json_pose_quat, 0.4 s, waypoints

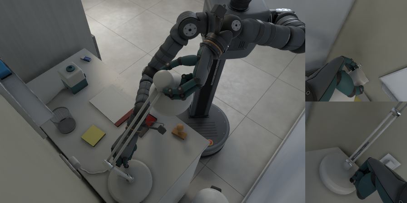R 529 -457 37, 31 -18 -93, 81 -47 36, 0, tips 21 44 81, 17 48 125, 6 44 74, -10 40 66, -22 38 60. L 449 -303 429, 4 -94 -35, -96 -13 23, 50, tips 14 -12 124, 23 -77 125, 6 -78 125, -10 -42 56, -22 -42 51. Camera 837 -338 877, -58 -1 -81, 3 100 -3
{"right": {"position": [0.529, -0.457, 0.037], "rotation": [0.157, 0.851, 0.492, 0.090], "gripper": 0.000, "thumb": [0.021, 0.044, 0.081], "index": [0.017, 0.048, 0.125], "middle": [0.006, 0.044, 0.074], "ring": [-0.010, 0.040, 0.066], "little": [-0.022, 0.038, 0.060]}, "left": {"position": [0.449, -0.303, 0.429], "rotation": [0.442, 0.660, -0.489, 0.361], "gripper": 0.050, "thumb": [0.014, -0.012, 0.124], "index": [0.023, -0.077, 0.125], "middle": [0.006, -0.078, 0.125], "ring": [-0.010, -0.042, 0.056], "little": [-0.022, -0.042, 0.051]}}

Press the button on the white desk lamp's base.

{"right": {"position": [0.529, -0.457, 0.031], "rotation": [0.156, 0.851, 0.493, 0.090], "index": [0.017, 0.047, 0.125], "ring": [-0.010, 0.040, 0.067]}, "left": {"position": [0.450, -0.303, 0.430], "rotation": [0.441, 0.659, -0.489, 0.363], "gripper": 0.036, "thumb": [0.016, -0.027, 0.122], "index": [0.023, -0.069, 0.125], "middle": [0.006, -0.069, 0.123], "ring": [-0.011, -0.042, 0.056], "little": [-0.021, -0.041, 0.051]}}
